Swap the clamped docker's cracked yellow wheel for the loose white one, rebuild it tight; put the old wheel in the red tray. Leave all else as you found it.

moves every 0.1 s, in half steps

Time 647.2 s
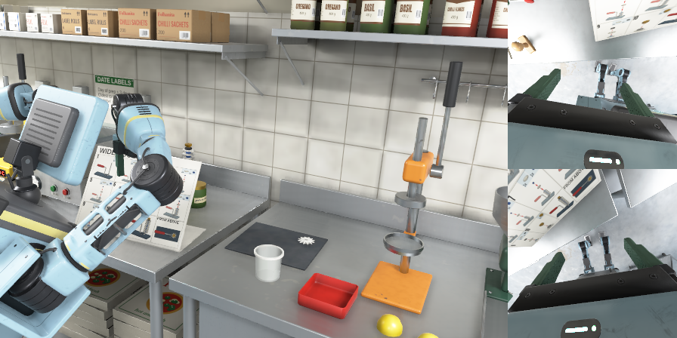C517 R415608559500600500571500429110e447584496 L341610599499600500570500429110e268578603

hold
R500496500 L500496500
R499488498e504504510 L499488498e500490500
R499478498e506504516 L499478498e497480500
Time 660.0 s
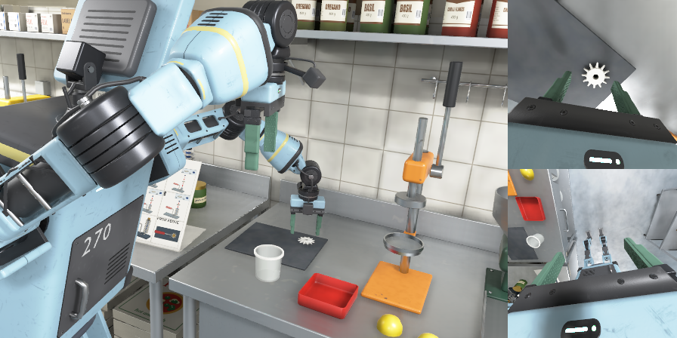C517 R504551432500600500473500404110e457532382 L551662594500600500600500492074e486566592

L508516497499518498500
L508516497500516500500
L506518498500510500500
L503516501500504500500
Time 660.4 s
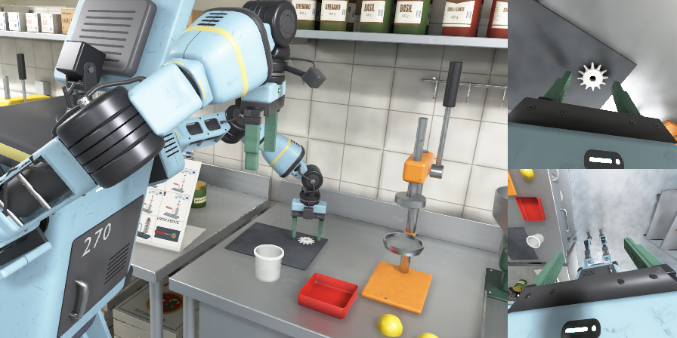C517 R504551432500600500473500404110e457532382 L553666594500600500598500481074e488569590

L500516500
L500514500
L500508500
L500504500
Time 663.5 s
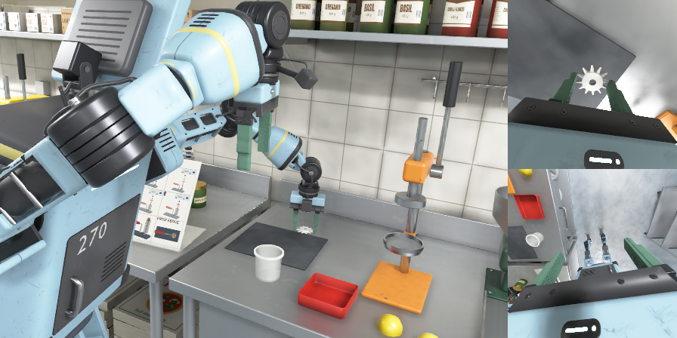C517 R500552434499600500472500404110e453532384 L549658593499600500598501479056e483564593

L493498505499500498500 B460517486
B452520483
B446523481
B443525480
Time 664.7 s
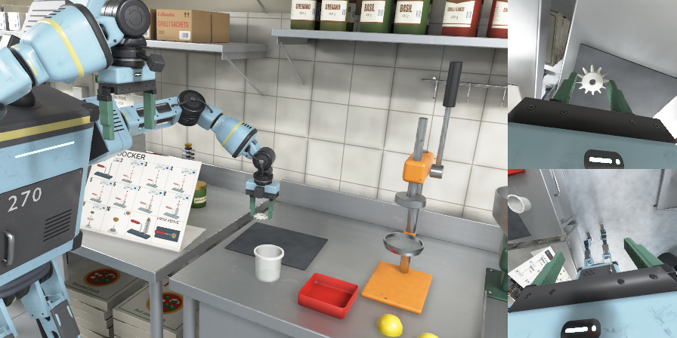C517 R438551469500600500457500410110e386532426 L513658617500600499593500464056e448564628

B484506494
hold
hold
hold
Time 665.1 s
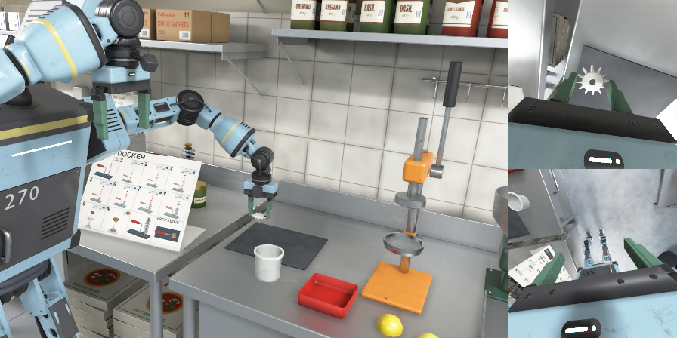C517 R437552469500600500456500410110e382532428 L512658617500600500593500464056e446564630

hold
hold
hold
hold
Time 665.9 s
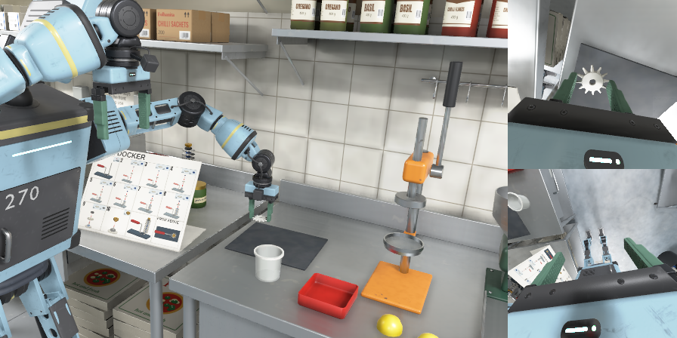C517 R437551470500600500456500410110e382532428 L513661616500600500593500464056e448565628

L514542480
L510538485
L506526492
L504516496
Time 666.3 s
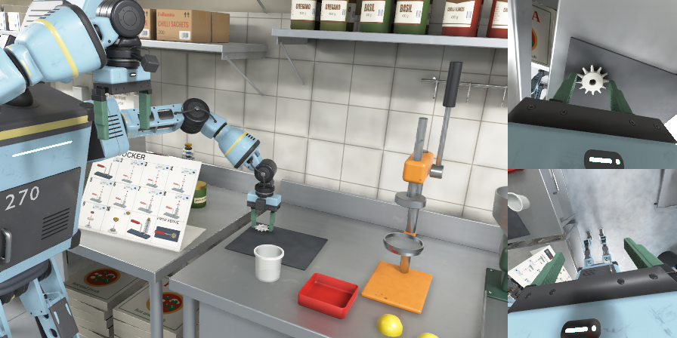C517 R437551470500600500456500410110e382532428 L515668613499600500593500464056e452570623

L501510499
L499506501
hold
R500500500
hold
L500502500500500500519
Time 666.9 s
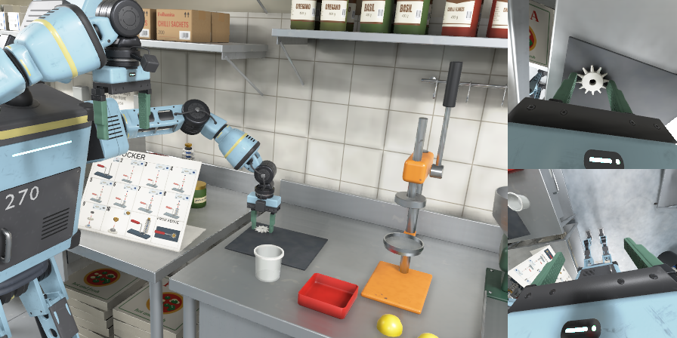C517 R437551470500600500456500410110e382532428 L515669613500600500593500464056e452571623

hold
hold
hold
L500498500
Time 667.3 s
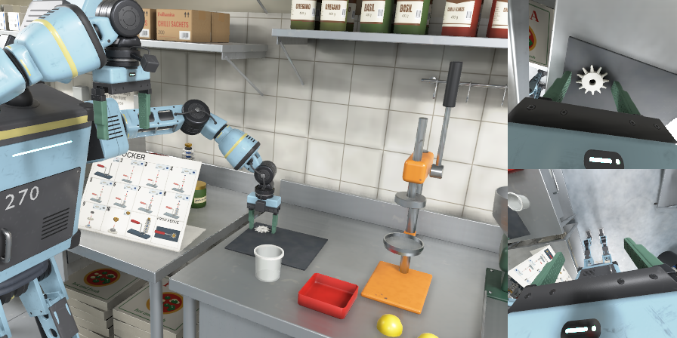C517 R437551470500600500456500410110e382532428 L515669613500600500593500464075e452571623

L500488500
L500472500
L500446500
L500424500500498500500
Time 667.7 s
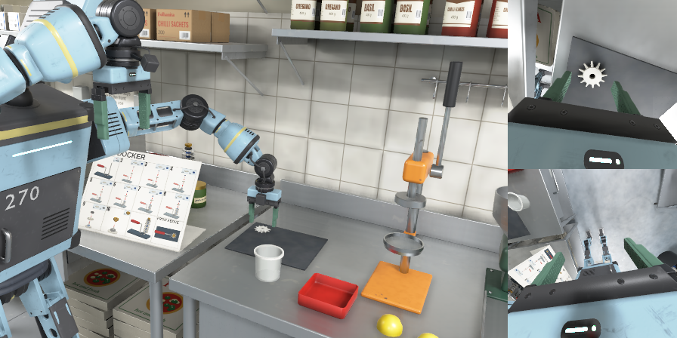C517 R437551470500600500456500410110e382532428 L515663613500600500593500464075e451567624

L494414508
L486418522500498500492
L474434542500496500500
L465448562500496503500
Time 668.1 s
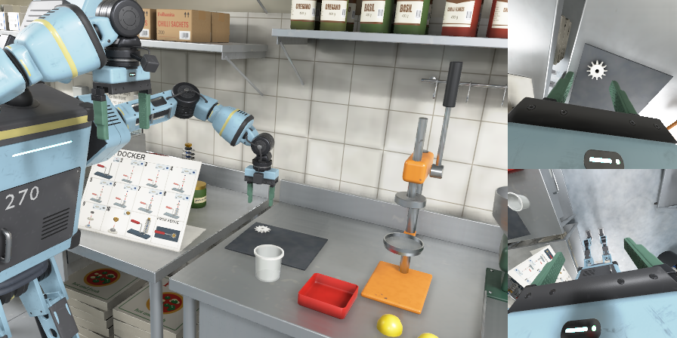C517 R437551469500600500456500410110e382532428 L511644620501600500594499466067e443558633

L457464576500496503500
L454472582e437524567
L463482565e444534557
L474490545501498501500e463534536
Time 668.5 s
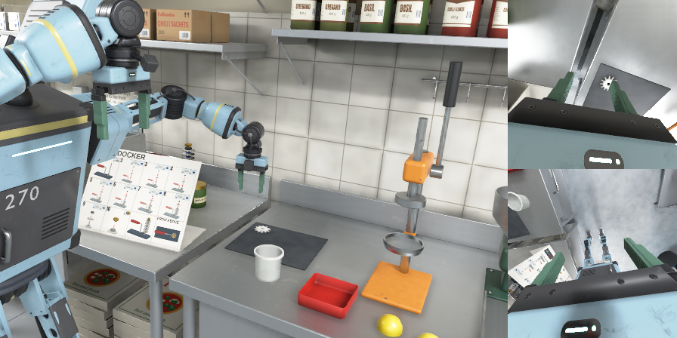C517 R436551470500600500456500410110e382532428 L503638635500600499594500467067e430562646

L481490535
L481492532
Re501500499 L483490531500498500500e473524521
Re501500499 L480490534e477502514
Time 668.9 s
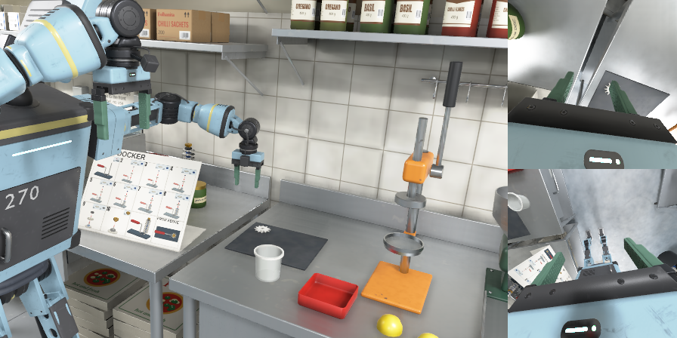C517 R437551470500600500456500410110e382532428 L499636642500600500595500469067e424569652

L477488537e482468507
L476488541e483454503
L477484542e483450500
L471484551500498500500
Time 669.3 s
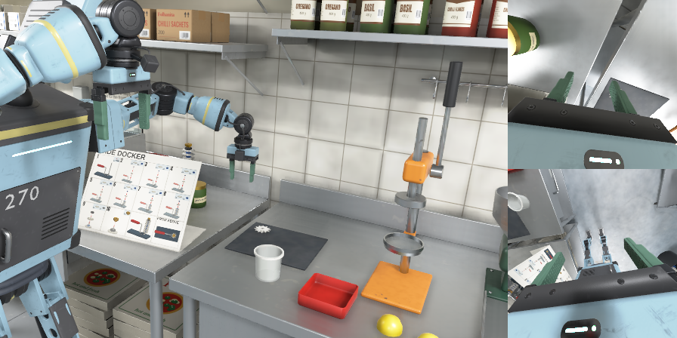C517 R437551469500600500456500410110e382532428 L494633651500600500595500469067e420560653

L461478572500496500500
L453474586500496500500
L447472589501496501500
L444472586
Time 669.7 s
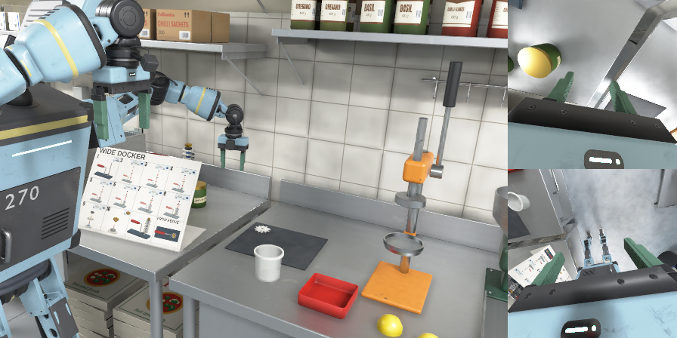C517 R437551470500600500456500410110e382532428 L484628670500600500596500472067e413551654

L441472583500496500500
L437472581
L436474580501496501500
L434474576
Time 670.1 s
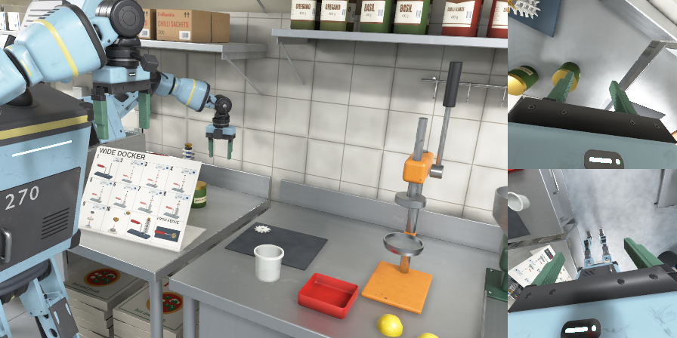C517 R437551470500600500456500410110e382532428 L470622687500600500597500475067e404546655

L430474574500496503500
L427474574
L429474573500496500500
L429474573
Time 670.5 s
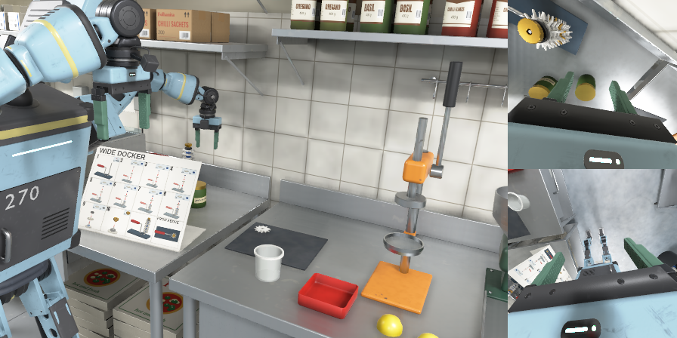C517 R437551470500600500456500410110e382532428 L455616703500600500597500477067e397545657

L427474574501496501500
L429476570
L436476566500496500500
L447482555
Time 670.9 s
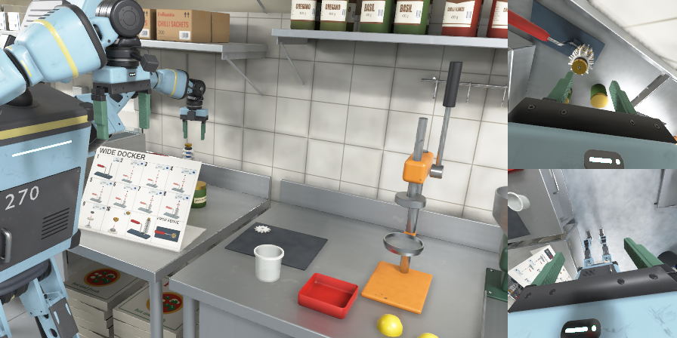C517 R437551470500600500456500410110e382532428 L440611718501600500598499480067e392547658

L463488536
L480492520
hold
hold
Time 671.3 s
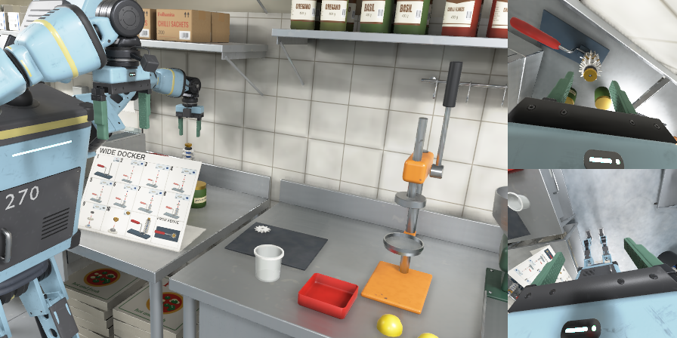C517 R437551470500600500456500410110e382532428 L436610722500600500598500480067e392549659

hold
hold
hold
L499508499501500501480
L496518496
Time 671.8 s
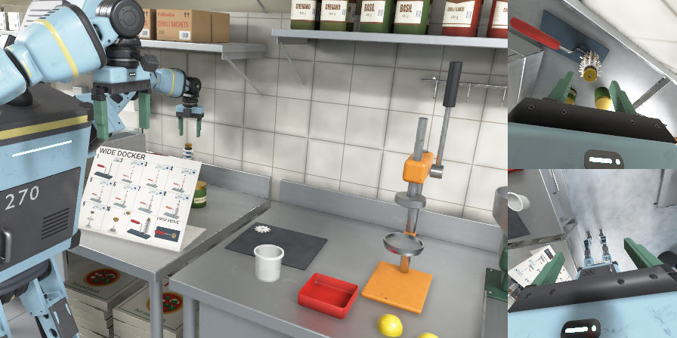C517 R437551470500600500456500410110e382532428 L436610722500600501598500480064e392549659

L494532491
L494540491
L497536494
L499528499
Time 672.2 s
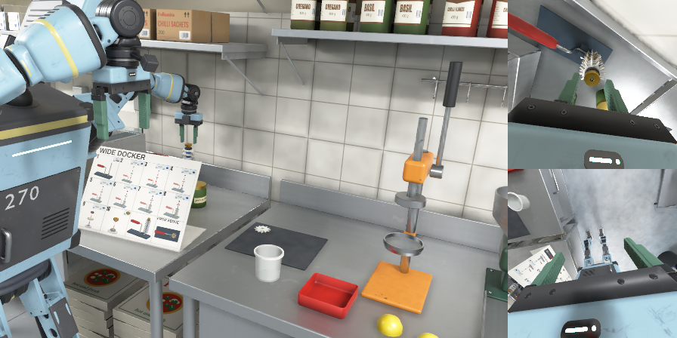C517 R437551470500600500456500410110e382532428 L435618720500600501598500480047e389549660

L500520500
L500514500
L500508500
hold
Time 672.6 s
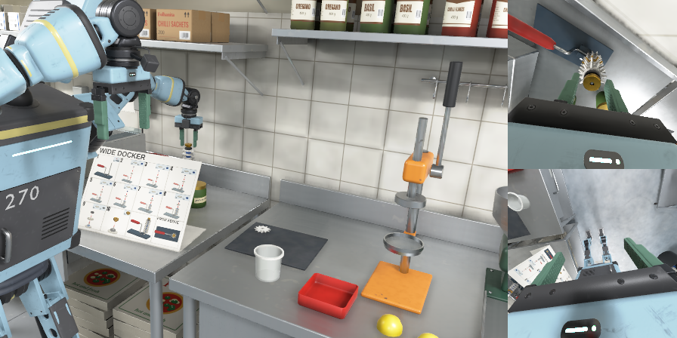C517 R437551470500600500456500410110e382532428 L435621720500600501598500480047e389551660

hold
L500500500500500500460
L500500500500500500460
L500500500500500500462
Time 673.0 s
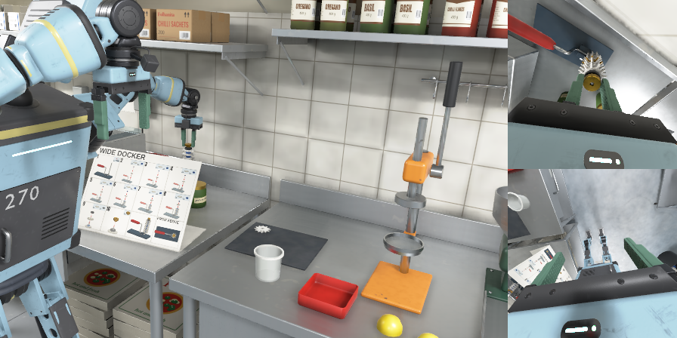C517 R437551470500600500456500410110e382532428 L435621720499600501598501480029e389551660

hold
hold
hold
L501500499500476500500
L501500499500448500500
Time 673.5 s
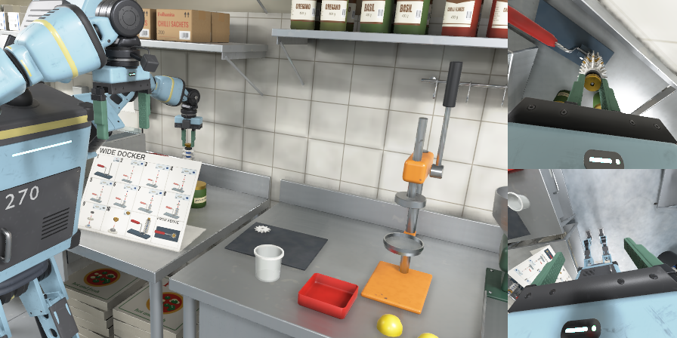C517 R436551470500600500456500410110e382532428 L435621720499600500600501493027e390550660

L500500500500420500500
L501500501501400499500
L501500501501390499500
L500500500501390499500
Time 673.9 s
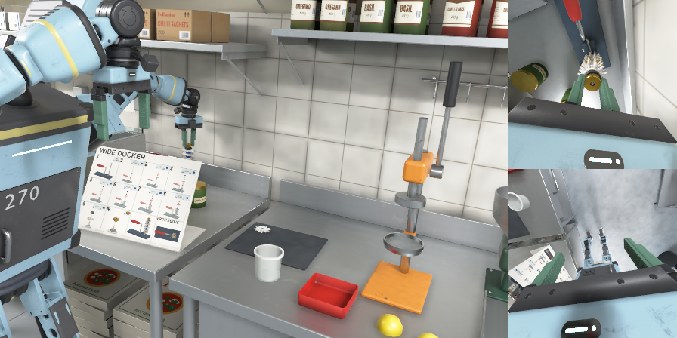C517 R437551470500600500456500410110e382532428 L435621720499600500579501561027e393549659

L500500500503388500500
L500498500503388500500
L500498500504390499500
L500498500504390499500
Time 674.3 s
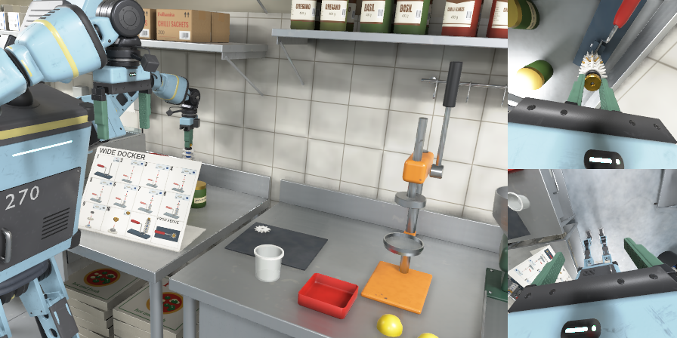C517 R437551470500600500456500410110e382532428 L435621720500600500508500600027e396546657

L499498499503390500500
L499498499503388500500
L499498499503388500500
L499498499503390500500
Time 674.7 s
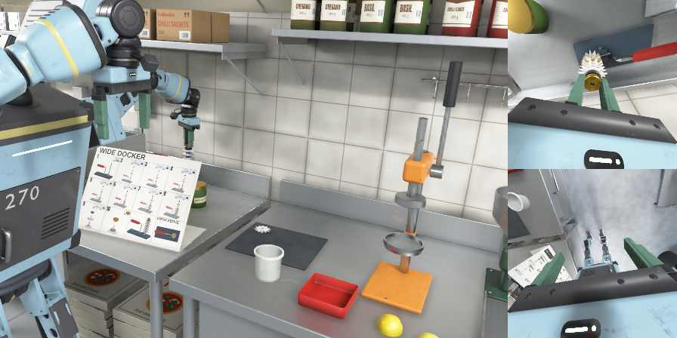C517 R437551470500600500456500410110e382532428 L435621720500600500432500573027e401544655

L499498499503390500500
L499498499503390500500
L499498499501390501500
L499498499501390501500
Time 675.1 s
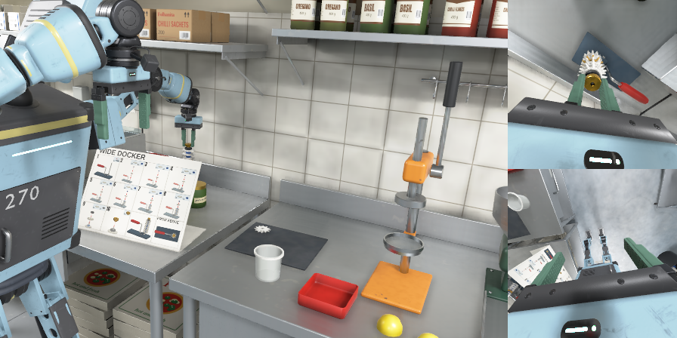C517 R437551470500600500456500410110e382532428 L435621720500600500400500499027e405543653

L499498499503388500500
L500498497501390501500
L500498497501390501500
L500498497503388500500
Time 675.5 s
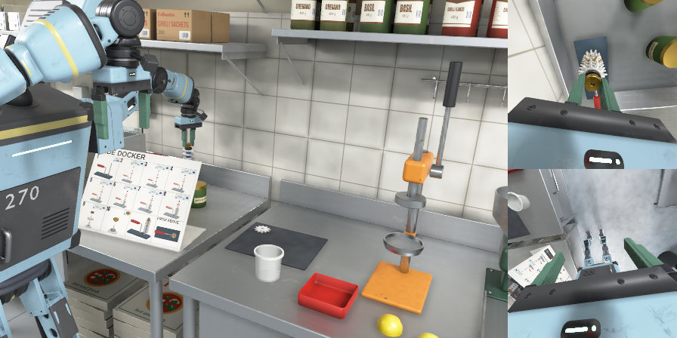C517 R437551470500600500456500410110e382532428 L435621720500600500433500426027e410543651

L500498497501390499500
L500498497501390499500
L500498497501390499500
L501498499501392499500
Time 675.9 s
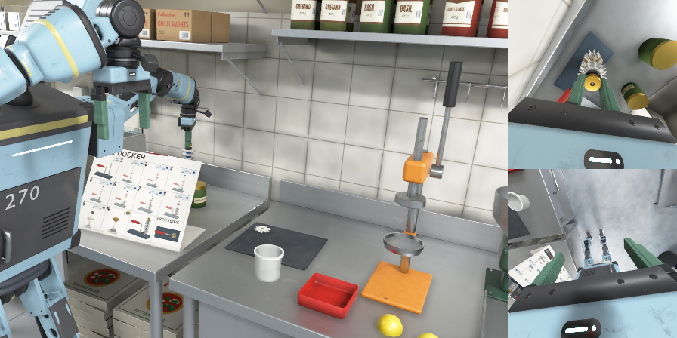C517 R437551470500600500456500410110e382532428 L435621720500600500509500400027e415544649

L500498500503412500500
L500498500503436500500
L500498500501464501500
hold
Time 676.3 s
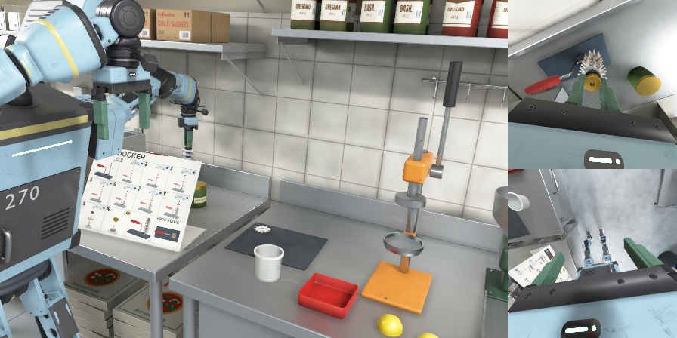C517 R437551470500600500456500410110e382532428 L435621720500600500548500412027e418545648

hold
hold
L500498500501500501511
hold
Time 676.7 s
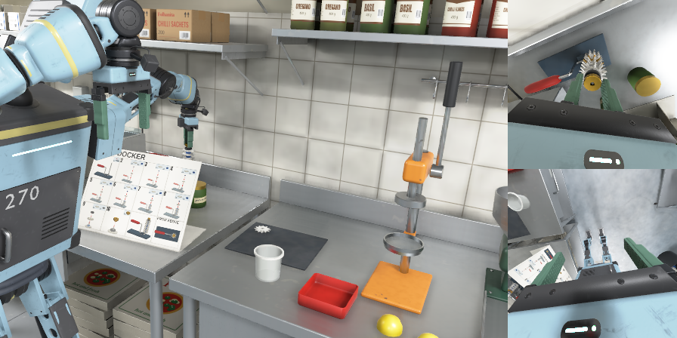C517 R437551470500600500456500410110e382532428 L435621720499600500548500412038e418545648

hold
hold
L500500500500512500500
L500500500500534500500
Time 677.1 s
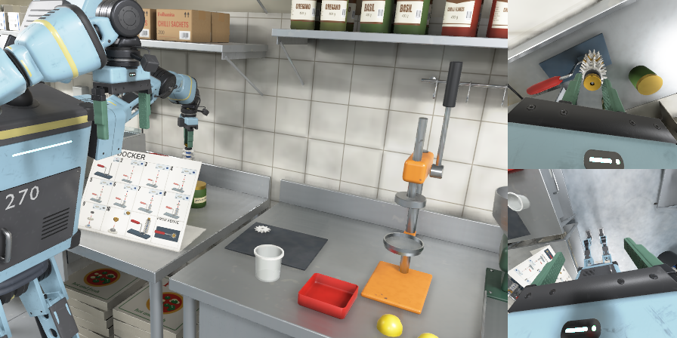C517 R437551470500600500456500410110e382532428 L435621720499600500542501409038e418545648

L500500500499560499500
L500500500497584500500
L500500500499598501500
L500502500500604500500
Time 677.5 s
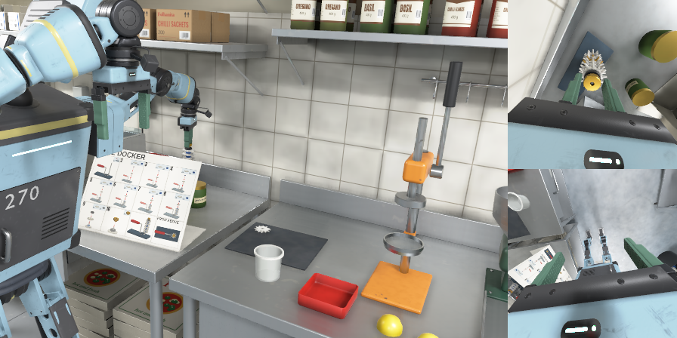C517 R437551470500600500456500410110e382532428 L435621720499600500479500402038e415544650

L500500500500606500500
L500500500499606501500
L500500500499604501500
L500500500499604501500
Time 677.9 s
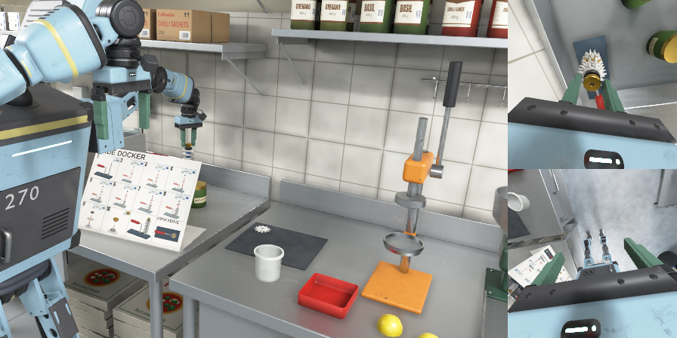C517 R437551470500600500456500410110e382532428 L435621720499600500416500446038e410543651

L500500500499604501500
L500500500497604500500
L500500500499604499500
L500500500500604500500
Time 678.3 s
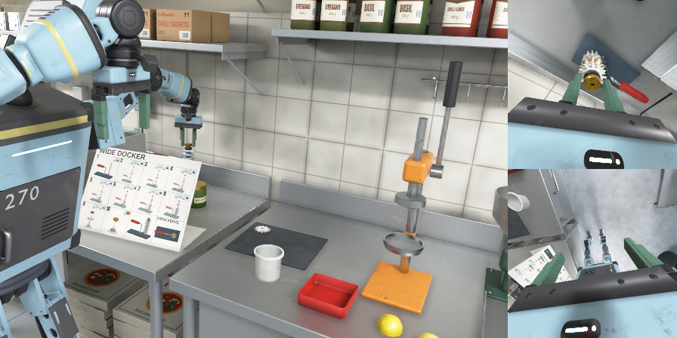C517 R437551470500600500456500410110e382532428 L435621720500600500402500521038e405543653

L500500500499604501500
L500500500499606501500
L503502500499604501500
L500500500500604500500
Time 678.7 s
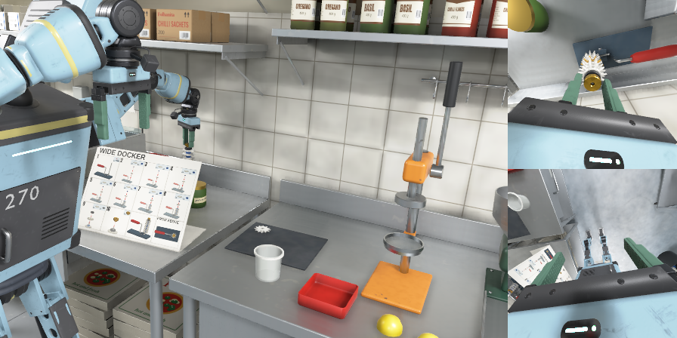C517 R437551470500600500456500410110e382532428 L435621720499600500445499584038e401544655

L500500500497606500500
L500500500497606500500
L501502499499604501500
L500500500500604500500
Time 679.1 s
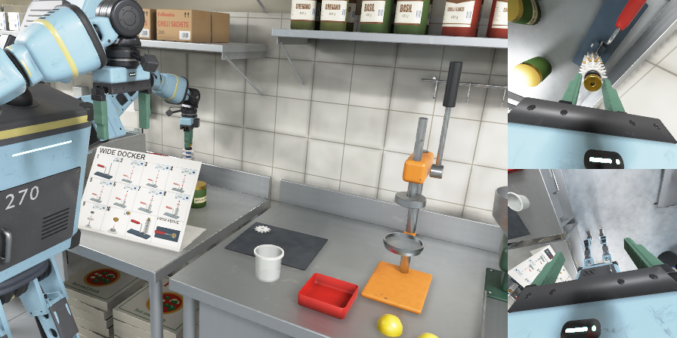C517 R437551470500600500456500410110e382532428 L435621720499600500521500598038e396546657

L500498500499604501500
L500498500499604501500
L500500500499592501500
L500502500500572500500
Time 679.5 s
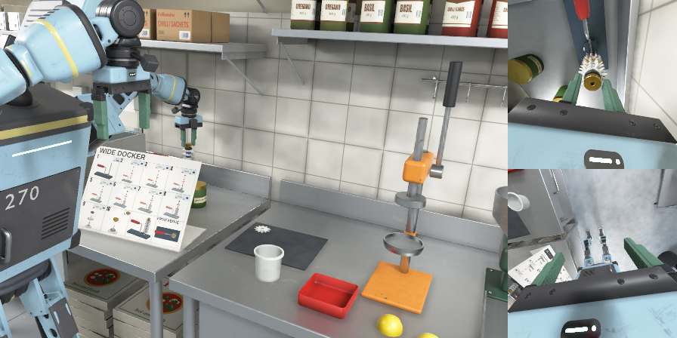C517 R437551470500600500456500410110e382532428 L435621720499600501580500560038e393548659

L500500500500546500500
hold
L500500500499504501500
hold
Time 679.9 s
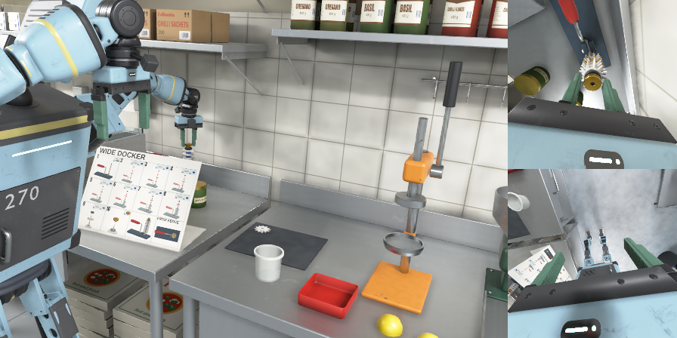C517 R437551470500600500456500410110e382532428 L435621720499600500588501547038e392548659

L501500501500500500462
L500500500
hold
hold
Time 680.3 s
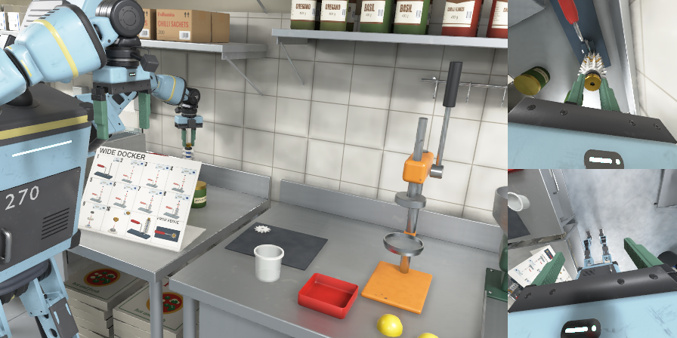C517 R437551470500600500456500410110e382532428 L435621720499600500588501547027e392549659

L500500500500488500500
L500500500501466499500
L500500500501438499500
L500500500501412499500
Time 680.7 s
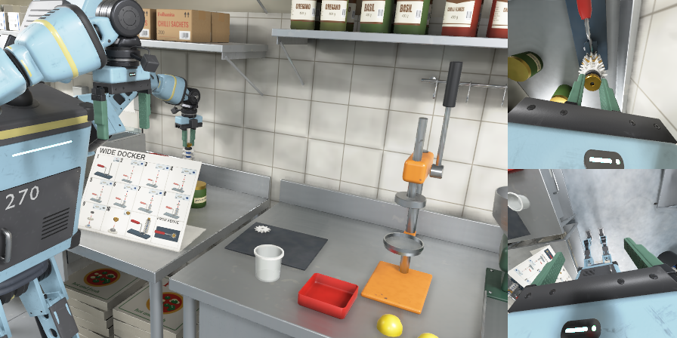C517 R437551470500600500456500410110e382532428 L435621720499600500567500574027e393548659

L500500500501396499500
L500500500501392499500
L500500500501392499500
L500500500504392499500
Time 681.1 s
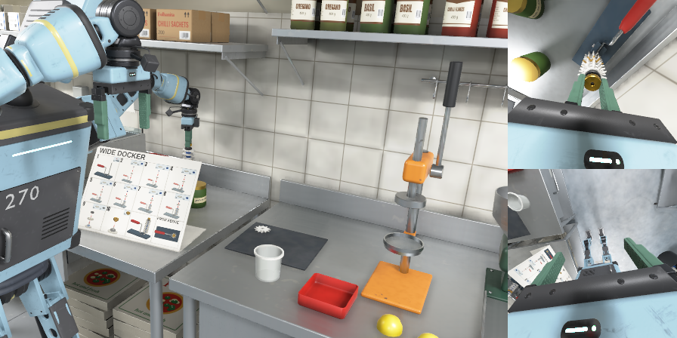C517 R437551470500600500456500410110e382532428 L435621720500600499493501600027e397546657

L500500500504392499500
L500500500503392500500
L499500499503390500500
L499500499503392500500
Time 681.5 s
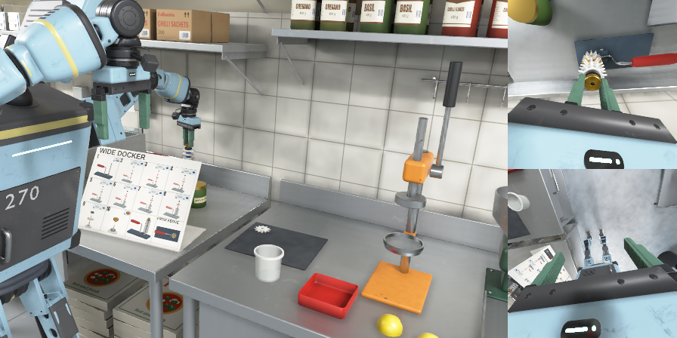C517 R437551470500600500456500410110e382532428 L435621720500600500423500564027e401544655

L499500499501392501500
L499500499501390501500
L499500499501390501500
L499500499501392501500
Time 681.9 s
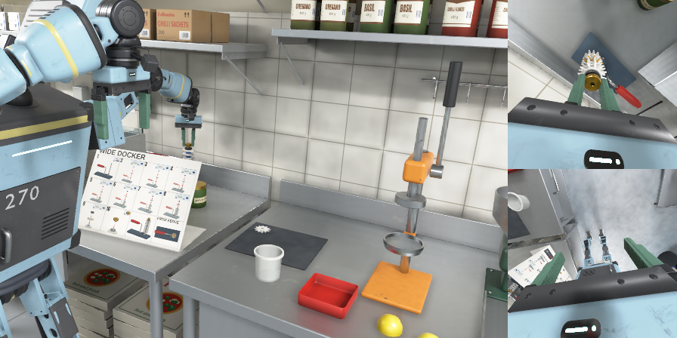C517 R437551470500600500456500410110e382532428 L435621720500600500401500488027e406543653

L499500499503392500500
L499500499503390500500
L499498499501392501500
L499498499500392500500
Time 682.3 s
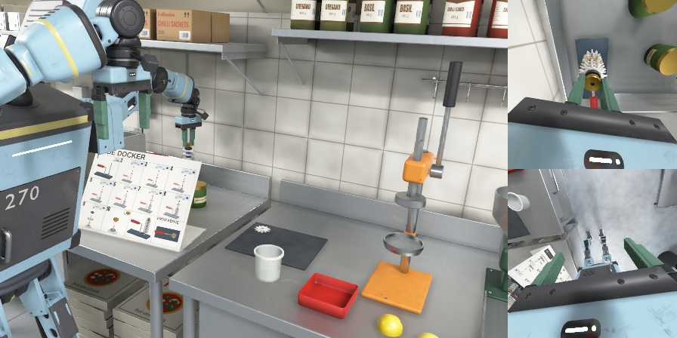C517 R437551470500600500456500410110e382532428 L435621720500600500441500420027e411543651

L499498499501392499500
L499498499501392501500
L499498499501392501500
L499498499503392500500
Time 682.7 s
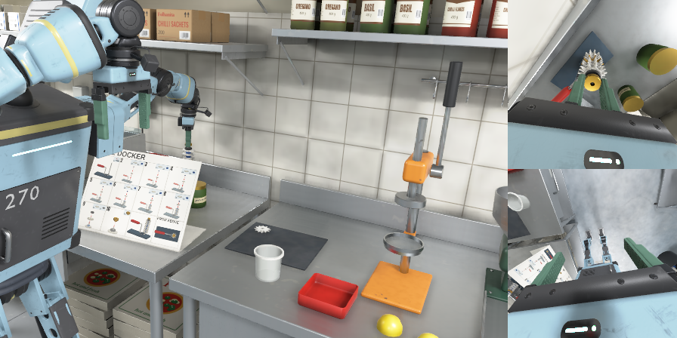C517 R437551470500600500456500410110e382532428 L435621720500600500518500402027e415544649

L499498499503392500500
L499498499503390500500
L499498499501404501500
L499498499501426501500
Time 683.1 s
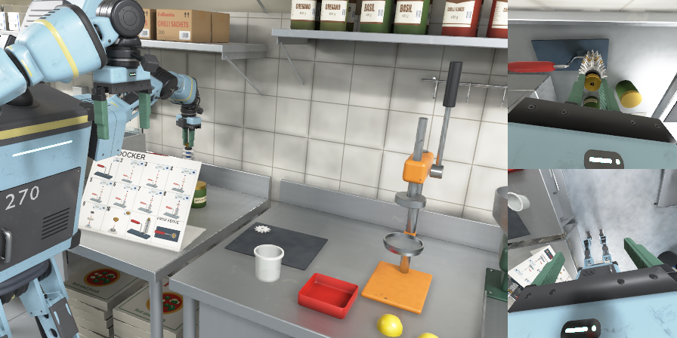C517 R437551470500600500456500410110e382532428 L435621720500600500580500440027e419546648

L499498499501452501500
L499498499501480501500
hold
hold
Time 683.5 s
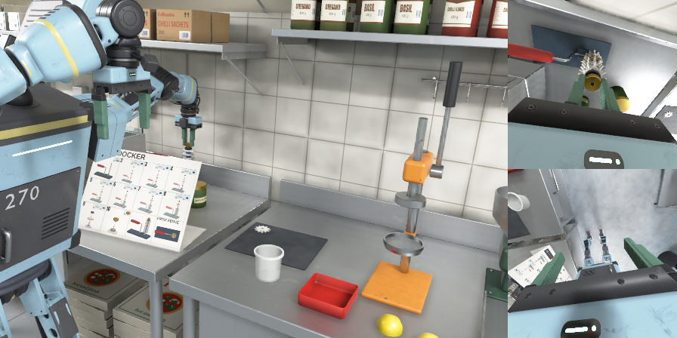C517 R437551470500600500456500410110e382532428 L435621720500600500588500453027e421546647

L499498499501502501511
hold
hold
hold
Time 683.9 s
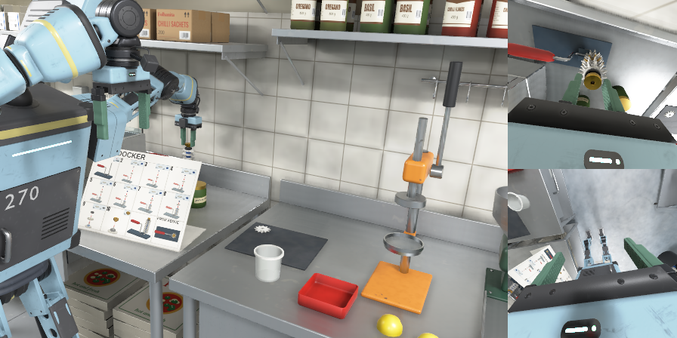C517 R437551469500600500456500410110e382532428 L435621720500600500588500452038e421546647

L501500501500512500500
L501500501500532500500
L500500500499558501500
L500500500499586501500
